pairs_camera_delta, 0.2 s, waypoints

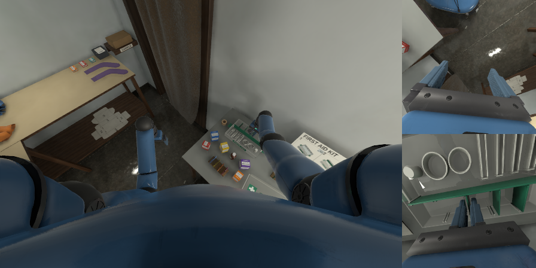R 393 -3 1020, 0 47 88, -72 -61 32, 13. L -259 53 812, -1 43 90, -100 2 -2, 94. Base. Camera 938, 0 -47 -88

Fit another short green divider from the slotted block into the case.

R: position x=+0 y=+0 z=+0 rotation rx=+0.1 ry=+0.0 rz=-0.1 | base forward=+0 left=+0 turn_left=+0.0
